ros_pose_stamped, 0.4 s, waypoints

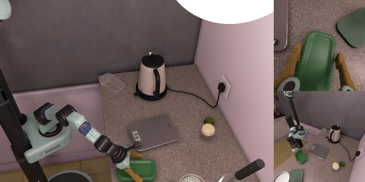R 285 -449 35, 50 -35 -79, -57 -82 0, 100. Camera -62 -942 1080, 41 59 -70, 82 -57 0
pose: {position: {x: 0.2851, y: -0.4490, z: 0.0353}, orientation: {x: 0.903, y: -0.282, z: 0.310, w: 0.098}}
gripper: {position: 0.1000}

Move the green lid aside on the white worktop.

pose: {position: {x: 0.2849, y: -0.4491, z: 0.0344}, orientation: {x: 0.904, y: -0.278, z: 0.311, w: 0.097}}
gripper: {position: 0.0822}
